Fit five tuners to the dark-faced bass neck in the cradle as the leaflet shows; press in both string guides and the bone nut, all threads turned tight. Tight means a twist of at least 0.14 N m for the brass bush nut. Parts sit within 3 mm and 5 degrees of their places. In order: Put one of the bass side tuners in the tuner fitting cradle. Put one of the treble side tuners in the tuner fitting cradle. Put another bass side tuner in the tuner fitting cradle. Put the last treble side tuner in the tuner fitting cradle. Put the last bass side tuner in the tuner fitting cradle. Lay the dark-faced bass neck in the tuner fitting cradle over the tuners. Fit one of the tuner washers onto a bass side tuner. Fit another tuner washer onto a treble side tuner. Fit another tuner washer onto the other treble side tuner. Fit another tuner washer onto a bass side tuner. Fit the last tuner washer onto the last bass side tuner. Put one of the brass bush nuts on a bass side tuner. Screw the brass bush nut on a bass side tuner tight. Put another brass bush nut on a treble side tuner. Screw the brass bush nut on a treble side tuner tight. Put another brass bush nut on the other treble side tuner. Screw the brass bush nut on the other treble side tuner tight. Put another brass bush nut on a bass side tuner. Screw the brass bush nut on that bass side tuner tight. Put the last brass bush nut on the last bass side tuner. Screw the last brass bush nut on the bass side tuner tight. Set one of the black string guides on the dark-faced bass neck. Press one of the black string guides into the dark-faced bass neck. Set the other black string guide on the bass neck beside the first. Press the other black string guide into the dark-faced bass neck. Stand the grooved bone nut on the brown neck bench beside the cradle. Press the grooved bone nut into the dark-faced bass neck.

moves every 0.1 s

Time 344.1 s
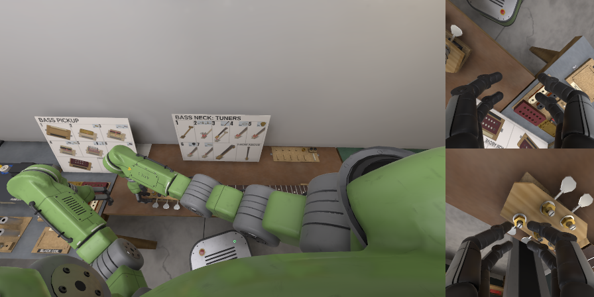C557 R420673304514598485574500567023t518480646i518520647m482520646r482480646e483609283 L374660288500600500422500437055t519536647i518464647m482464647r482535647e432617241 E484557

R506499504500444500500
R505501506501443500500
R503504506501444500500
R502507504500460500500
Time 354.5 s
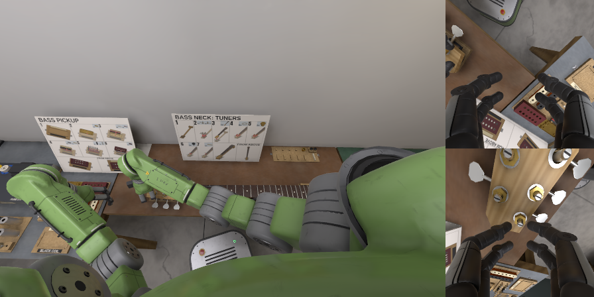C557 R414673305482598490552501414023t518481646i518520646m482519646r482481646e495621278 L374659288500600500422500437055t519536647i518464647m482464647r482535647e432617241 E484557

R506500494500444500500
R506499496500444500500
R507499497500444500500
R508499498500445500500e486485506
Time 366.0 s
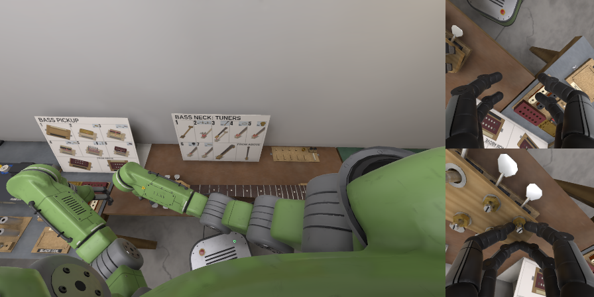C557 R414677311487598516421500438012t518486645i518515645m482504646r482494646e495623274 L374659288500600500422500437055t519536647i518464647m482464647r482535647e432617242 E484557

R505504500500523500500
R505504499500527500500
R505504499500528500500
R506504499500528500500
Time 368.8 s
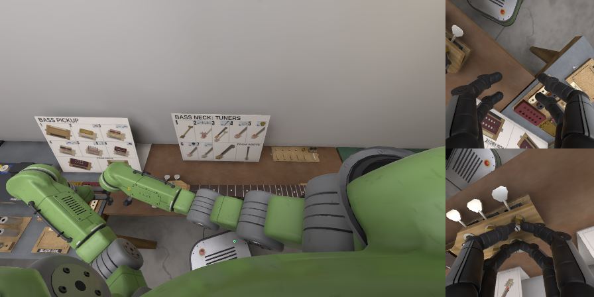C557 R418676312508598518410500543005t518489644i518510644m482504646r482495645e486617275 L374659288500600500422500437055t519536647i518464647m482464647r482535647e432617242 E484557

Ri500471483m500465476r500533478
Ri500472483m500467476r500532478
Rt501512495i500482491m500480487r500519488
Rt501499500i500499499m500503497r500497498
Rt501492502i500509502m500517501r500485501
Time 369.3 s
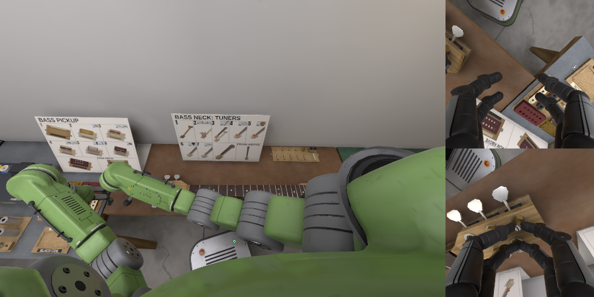C557 R418676312508598518410499543006t518488644i518510644m482506644r482493644e486617276 L374659289500600500422500437055t519536647i518464647m482464647r482535647e432617242 E484557

Rt501491503i500511503m500517502r500484502
Rt501490503i500512503r500487502
Rt501490504i500505502m500506501r500495501
Rt501489504i500501500
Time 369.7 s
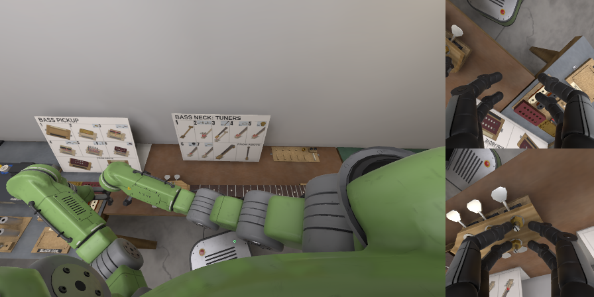C557 R419676311509598518410500544023t518482645i518521647m482521647r482479646e487617275 L374659288500600500422500437055t519536647i518464647m482464647r482535647e432617242 E484557

R503501498501501500500i500499500m500500499
R503489498501503500500t500499501m500499500
R504478499r500501500
R507470500t499504499
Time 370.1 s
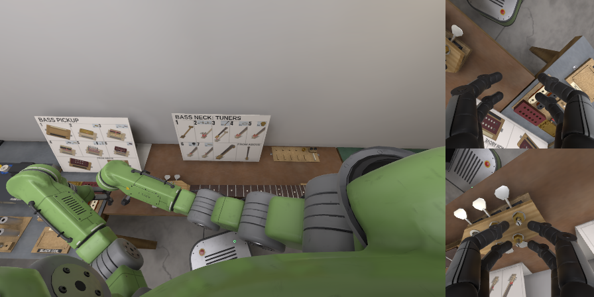C557 R419672311509598519411499546028t519476648i518520647m482521647r482479647e487617275 L374659288500600500422500437055t519536647i518464647m482464647r482535647e432617242 E484557

R515470503500499500500m500499500r500501500
R529477507499498500500t500503499
R544485512499497500500
R556491516499497499500
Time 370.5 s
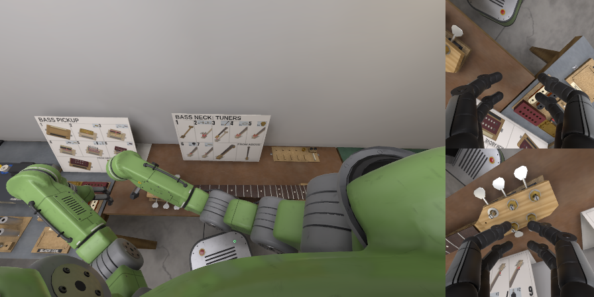C557 R433662315507598518410499543024t519480647i518520647m482520647r482480647e496621275 L374659288501600500422501437055t519536647i518464647m482464647r482535647e432617242 E484557

R562494518499497499500
R564495518499496499500
R565495518499496499500
R564495518499496499500
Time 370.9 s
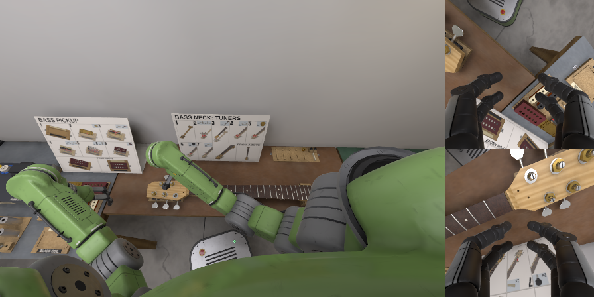C557 R459660323505598517407499537024t519480647i518520647m482520647r482480647e514626273 L374659288501600500422500437055t519536647i518464647m482464647r482535647e432617241 E484557

R565495518499496499500
R565495518499496499500
R564495518499497499500
R565495519499497499500
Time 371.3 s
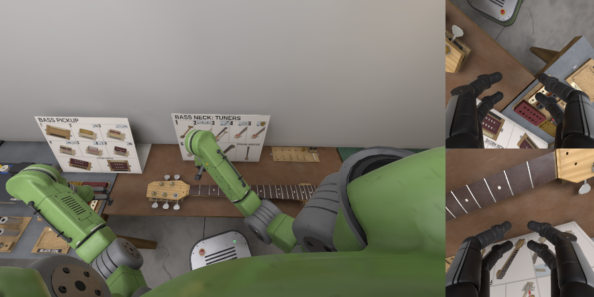C557 R486657331504599516405498531024t519480647i518520647m482520647r482480647e529628269 L374659288501600500422501437055t519536647i518464647m482464647r482535647e432617242 E484557

R565495519499496499500
R565495518499496499500
R565495518499496499500
R564495518499496499500
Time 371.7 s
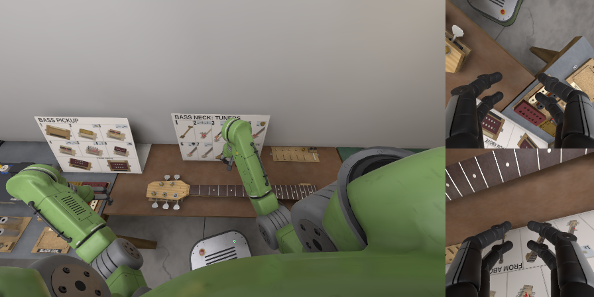C557 R513655339502599514403498525024t519480647i518520647m482520647r482480647e537627266 L374659288500600500422500437055t519536647i518464647m482464647r482535647e431617242 E484557

R564495518499496499500
R564495518499496499500
R565495518499496499500
R565495518499496499500
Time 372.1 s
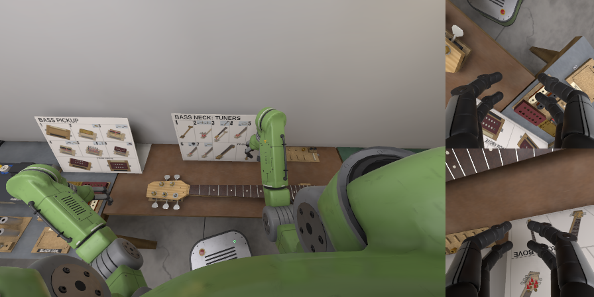C557 R536654345501599512402498520024t519480647i518520647m482520647r482480647e540624268 L374659288500600500422500437055t519536647i518464647m482464647r482535647e431617242 E484557

R566495519499496499500
R566495519499496499500
R565495518500496499500
R565497518500496499500
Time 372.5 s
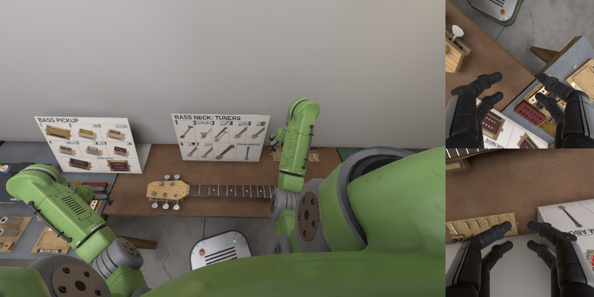C557 R566652354500599511401498513024t519480647i518520647m482520647r482480647e546620278 L374659288500600500422500437055t519536647i518464647m482464647r482535647e431617241 E484557

R565500518499496498500
R565505517499496499500
R563510517500496499500
R560520516500497499500
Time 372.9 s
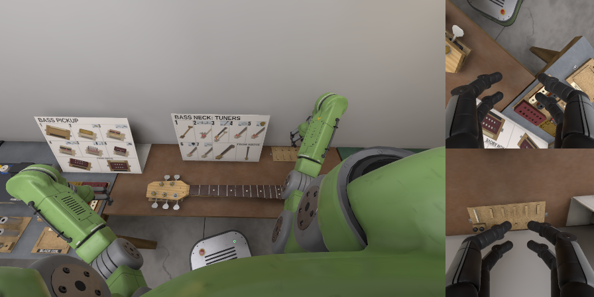C557 R592655362499600509400499507024t519480647i518520647m482520647r482480647e557617290 L374659288500600500422500437055t519536647i518464647m482464647r482535647e431617241 E484557

R555529515500497499500e526491520 Le500501500
R546537512500497499500e522494515
R535539509
R523536505501499498500
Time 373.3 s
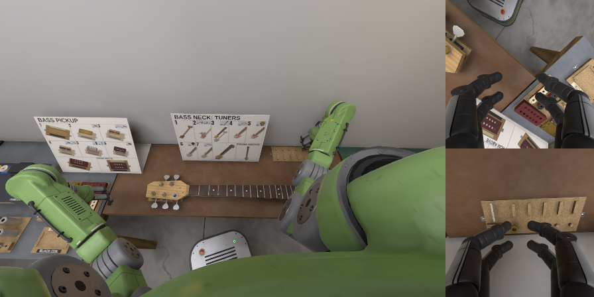C557 R608669366498600507400498503024t519480647i518520647m482520647r482480647e567614298 L374659288500600500422500437055t519536647i518464647m482464647r482535647e431617241 E484557

R514529503
R507526500
R503521500
R501512499
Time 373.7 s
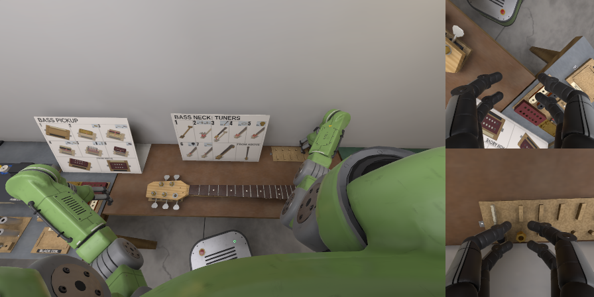C557 R612681368500600507400500503024t519480647i518520647m482520647r482480647e569616299 L374659288500600500422500437055t519536647i518464647m482464647r482535647e431617241 E484557

R500503499
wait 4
R499499499
hold
hold
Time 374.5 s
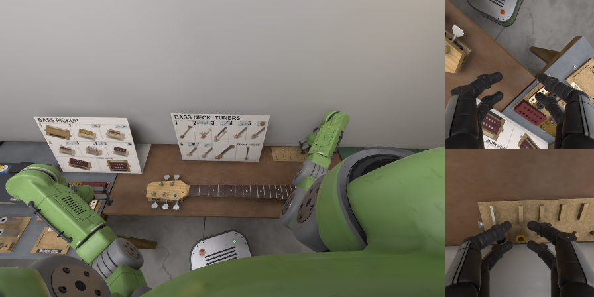C557 R612681368500600508400500503024t519480647i518520647m482520647r482480647e569617299 L374659288500600500422500437055t519536647i518464647m482464647r482535647e431617241 E484557

R498501499500501500500
R497503500500502500500
R498505500500502500500
R499506500500502500500
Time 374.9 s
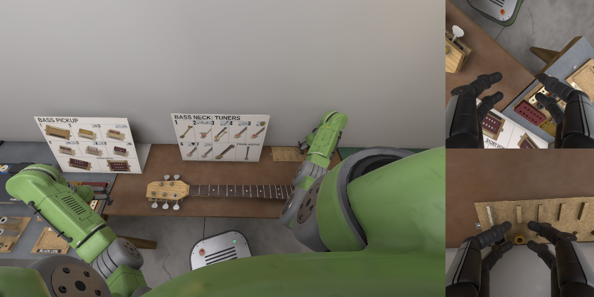C557 R612683368500600508400500505024t519480647i518520647m482520647r482480647e569617299 L374659288500600500422500437055t519536647i518464647m482464647r482535647e431617241 E484557

R499507499
R499507498
R500505498
R500503499
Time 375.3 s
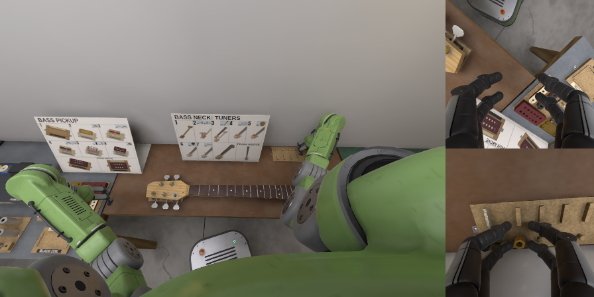C557 R612685368500600508400500506024t519480647i518520647m482520647r482481646e569618299 L374659288500600500422500437055t519536647i518464647m482464647r482535647e431617241 E484557

hold
hold
Rr500498501
Rt500506500i500494500m500495500r500503501
Rr500504501
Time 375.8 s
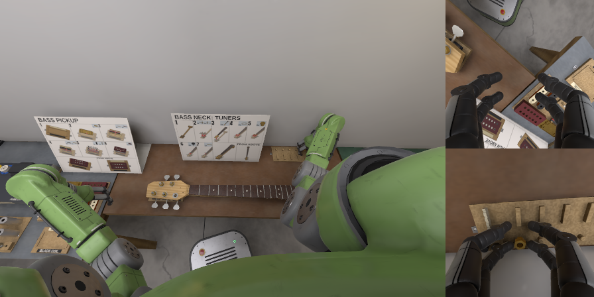C557 R612686368501600508400500506022t519481647i518519647m482519647r482482646e569618299 L374659288500600500422500437055t519536647i518464647m482464647r482535647e431617242 E484557

Rt500506500i500494500m500495500r500505500
Rt500502499i500498499m500497499r500503499
Rt500504498i500494497m500492497r500507497
Rt500504498i500494497m500491497r500508497
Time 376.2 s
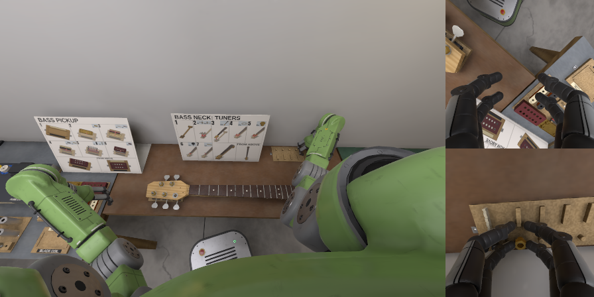C557 R612686368500600508400500506009t519487646i518513646m482517647r482485647e569618299 L374659288500600500422500437055t519536647i518464647m482464647r482535647e431617241 E484557

Rm500491497r500508497
hold
hold
R500487499
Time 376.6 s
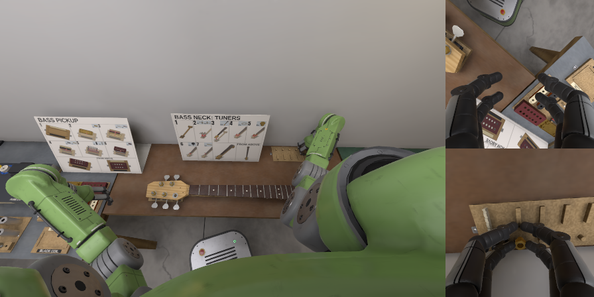C557 R611686368500600507400500506002t519490645i518508644m482516647r482485647e569618299 L374659288500600500422500437055t519536647i518464647m482464647r482535647e431617241 E484557

R499473498500499500500t500499500i500501501m500494498r500506498
R494463494501492500500i500500501m500492497r500507497
R487462488500483501500t500500499i500499500r500508497
R477471481500471502500i500499499
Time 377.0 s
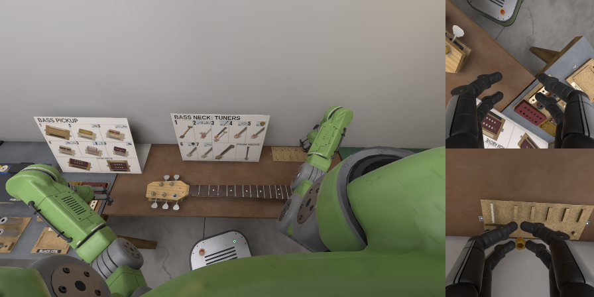C557 R608671365499600508401500489002t519490644i518508644m482516647r482485646e567617296 L374659288500600500422500437055t519536647i518464647m482464647r482535647e431617241 E484557

R469481475499460502500t500501500
R464486472498455502500
R461487472498453503500
R454489473497454503500
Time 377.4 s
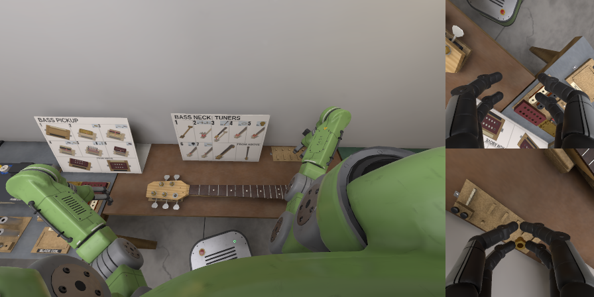C557 R595666355493600505422497437001t519491645i518508644m482516647r482485646e559616287 L374659288500600500422500437055t519536647i518464647m482464647r482535647e431617242 E484557

R447491475496456503500
R442493479495461503500
R439496482495466502500
R437498485495472502500
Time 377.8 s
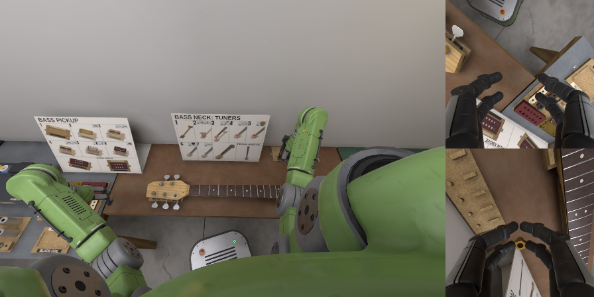C557 R568664345491599493473490404001t519491645i518508644m482516647r482485646e549613279 L374659288500600500422500437055t519536647i518464647m482464647r482535647e431617242 E484557

R436500487494476502500
R436501490494479501500
R436502491494481501500
R436502491495482501500
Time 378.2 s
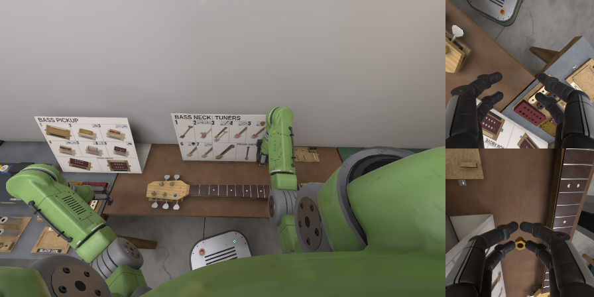C557 R541664341494598482502482402001t519491645i518508644m482516647r482485646e542612275 L374659288500600500422500437055t519536647i518464647m482464647r482535647e431617242 E484557

R436502491495483500500
R435501491495483500500
R435501491496481500500
R436500489497479500500
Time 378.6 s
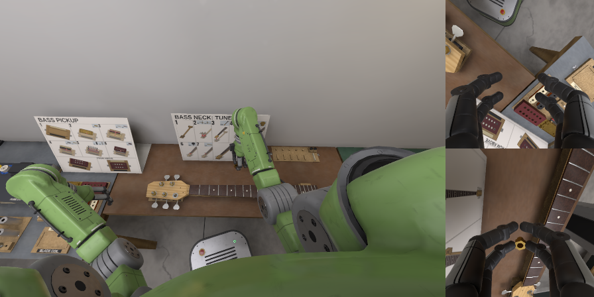C557 R514665337502597475528476407001t519491645i518508644m482516647r482485646e536610278 L374659288500600500422500437055t519536647i518464647m482464647r482535647e431617242 E484557

R436499487498476500500
R436498485499471500500
R437497482501467501500
R439494479502463504500
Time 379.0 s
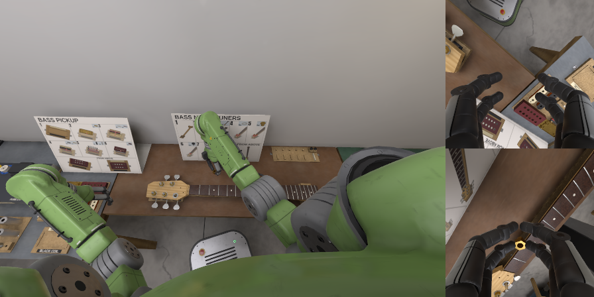C557 R488665330513597478564475428001t519491645i518508644m482516647r482485646e526608281 L374659288500600500422500437055t519536647i518464647m482464647r482535647e432617241 E484557

R440493477502458505500e476492496
R445492476503456507500e478493493
R450492475503455508500e483495490
R452491475501455509500e484496491
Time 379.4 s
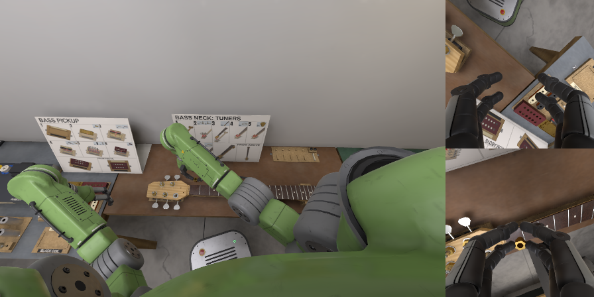C557 R468663322516598489595482473001t519491645i518508644m482516647r482485646e517606279 L374660288500600500422500437055t519536647i518464647m482464647r482535647e432618241 E484557

R454491476500455509500e484495493
R454491477498454510500e483494495
R455493477497456509500e481494497
R461502480497461508500e482498499
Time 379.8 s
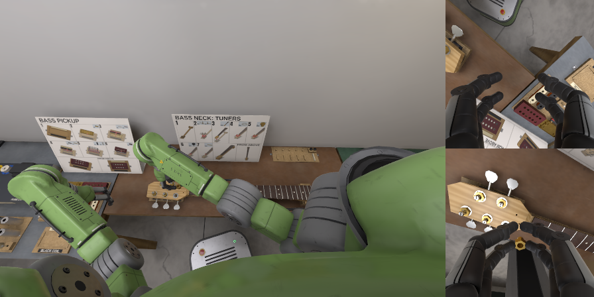C557 R446660312508600495590495543001t519491645i518508644m482516647r482485646e509603277 L374660288500600500422500437055t519536647i518464647m482464647r482535647e432618242 E484557

R469514483497469506500e484502500
R482521490498481504500
R494521496
R500513499
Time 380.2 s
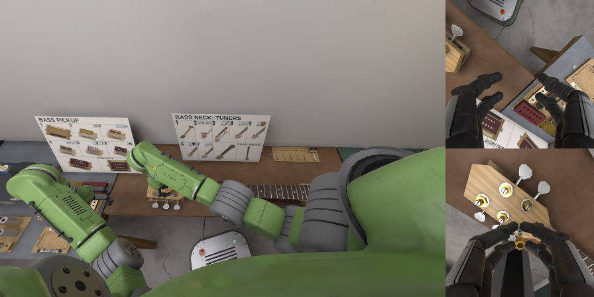C557 R439668309506600494578499563001t519491645i518508644m482516647r482485646e504604277 L374659288500600500422500437055t519536647i518464647m482464647r482535647e432618242 E484557

hold
hold
hold
hold
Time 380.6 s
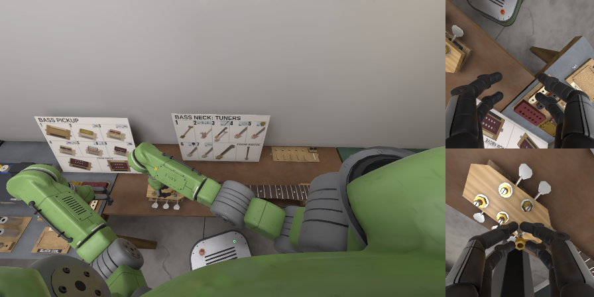C557 R439668309505600494578500563001t519491645i518508644m482516647r482485646e504605276 L374659288500600500422500437055t519536647i518464647m482464647r482535647e432618242 E484557

hold
hold
R502500499
hold
hold
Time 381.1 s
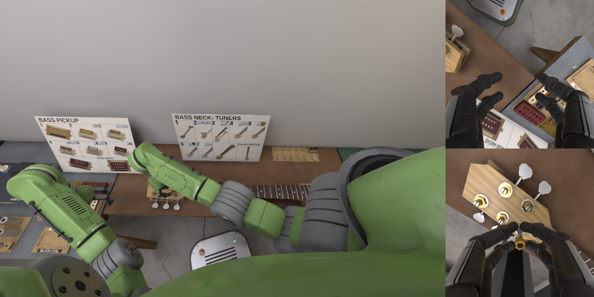C557 R439668309505600494578500563001t519491645i518508644m482516647r482485646e505605276 L374659288500600500422500437055t519536647i518464647m482464647r482535647e432618242 E484557

hold
R501499500
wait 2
R502502499
R502504499
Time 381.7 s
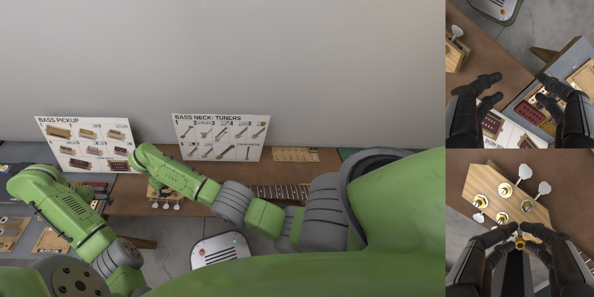C557 R439669309505600494578500563001t519491645i518508644m482516647r482485646e505606276 L374659288500600500422500437055t519536647i518464647m482464647r482535647e432618242 E484557

R502505499
R501504499
R501503499
R501501500
